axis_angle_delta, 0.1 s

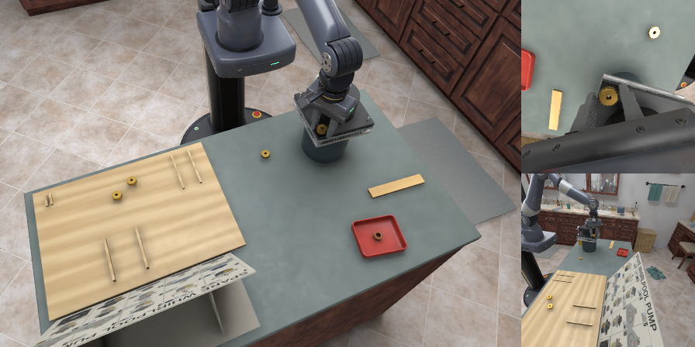R 573 62 1036, 0 -1 -100, -83 -55 0, 35. Base. Camera 1113 -318 1782, -51 21 -83, 33 94 3

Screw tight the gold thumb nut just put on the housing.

position: 0.0 0.0 0.0; rotation: 0.00 0.00 1.00 30.1
base: 0.0 0.0 0.0
